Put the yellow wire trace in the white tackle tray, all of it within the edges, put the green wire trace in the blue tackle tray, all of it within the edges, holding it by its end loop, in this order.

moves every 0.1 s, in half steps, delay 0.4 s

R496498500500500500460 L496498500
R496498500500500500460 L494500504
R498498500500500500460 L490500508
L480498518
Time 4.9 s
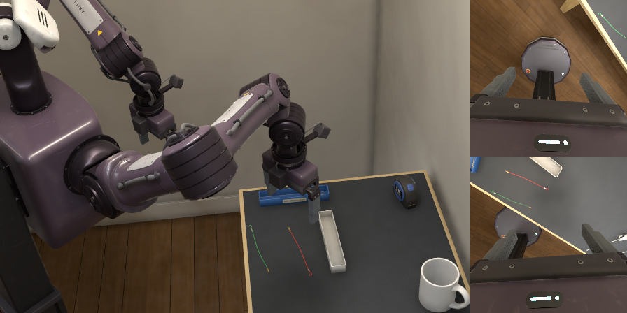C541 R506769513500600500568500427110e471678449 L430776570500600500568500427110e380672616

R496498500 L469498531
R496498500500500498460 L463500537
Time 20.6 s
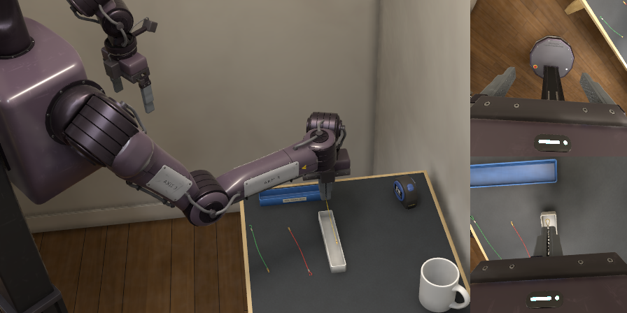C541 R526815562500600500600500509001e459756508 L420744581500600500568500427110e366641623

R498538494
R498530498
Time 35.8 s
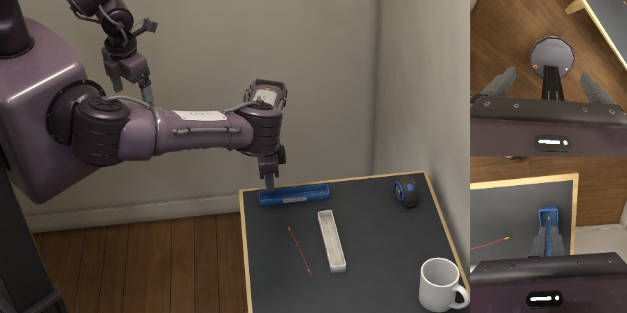C541 R492822582500600500494500600007e491715517 L420745581500600500568500427110e366641623

R473460463500500500540
R484480480500500500540
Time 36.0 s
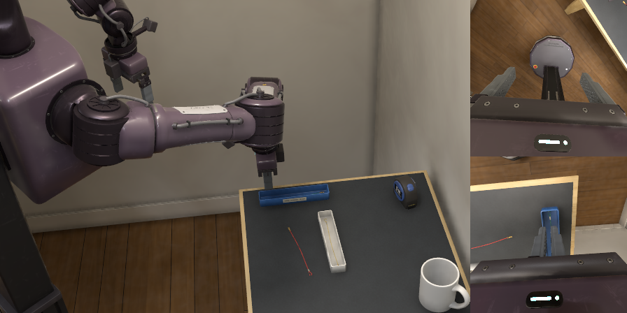C541 R491817581500600500494500600007e492713515 L420745582500600500568500427110e366641623

R492492492498500502540
R496496498498500502540
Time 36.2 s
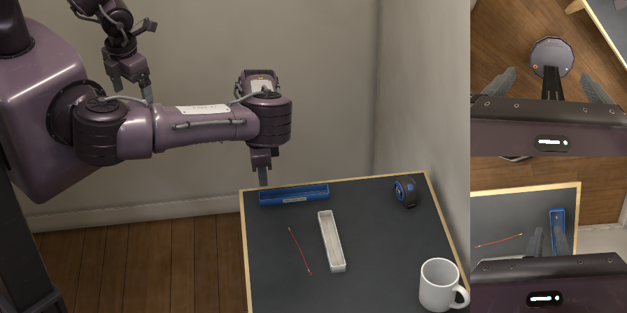C541 R488809576501600500494500600025e496708509 L420744581500600500568500427110e366641623

R498498500500500500527
hold
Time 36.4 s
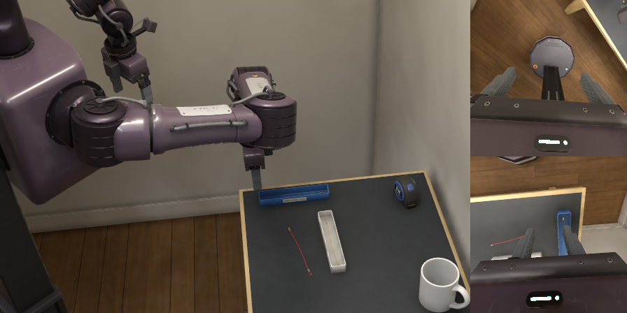C541 R484804571501600501494499600061e498705504 L419744581500600500568500427110e366641623

hold
hold
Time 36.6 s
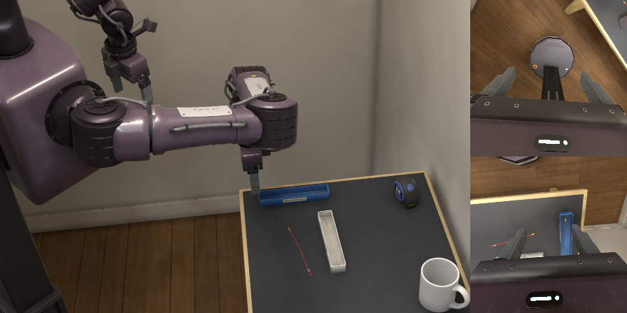C541 R484803570500600500494500600083e498705504 L420744581500600500568500427110e366641623

hold
hold
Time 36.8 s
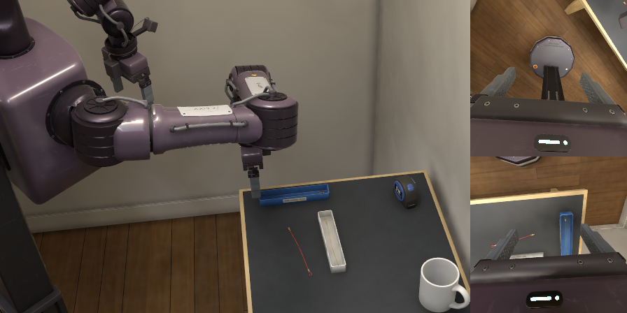C541 R484803570500600500494500600110e498705504 L420745581500600500568500427110e366641623

hold
hold
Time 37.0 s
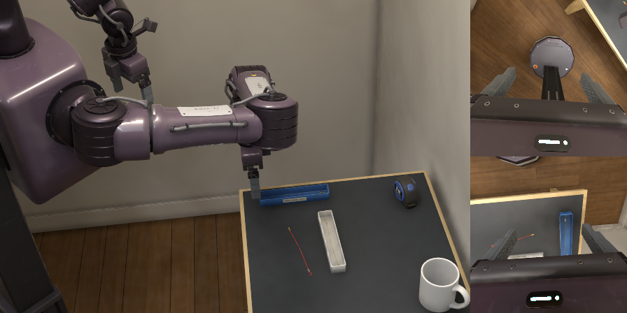C541 R484803570500600500494500600110e498705504 L420744581500600500568500427110e366641623

hold
hold
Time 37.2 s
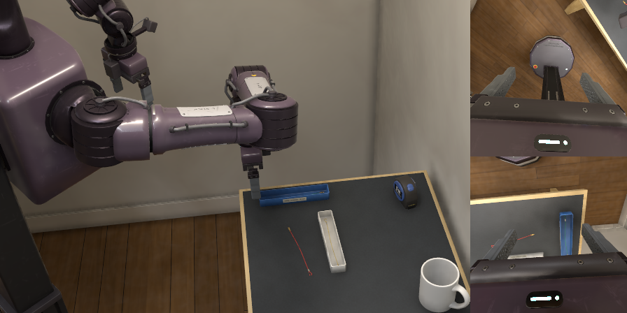C541 R484803570500600500494500600110e498705504 L420744581500600500568500427110e366641623

hold
hold
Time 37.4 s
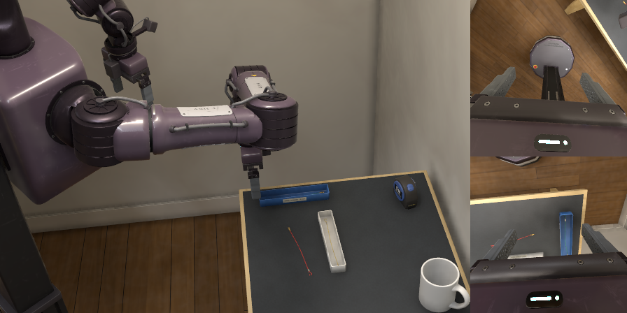C541 R484803570500600500494500600110e498705504 L420744581500600500568500427110e366641623

hold
hold
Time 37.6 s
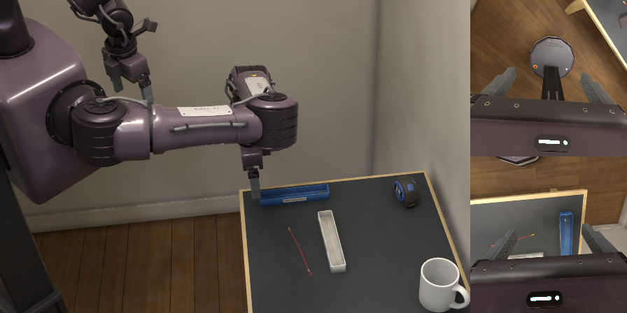C541 R484803570500600500494500600110e498705504 L420744581500600500568500427110e366641623

hold
hold
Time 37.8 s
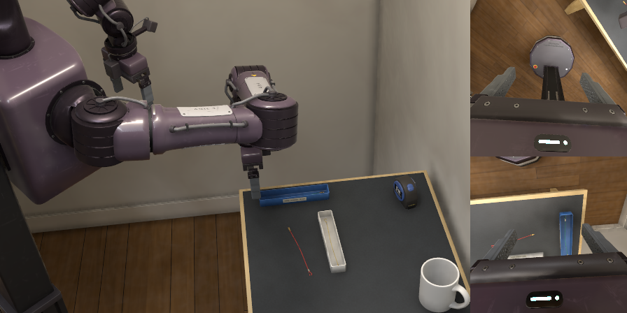C541 R484803570500600500494500600110e498705504 L420744581500600500568500427110e366641623

done
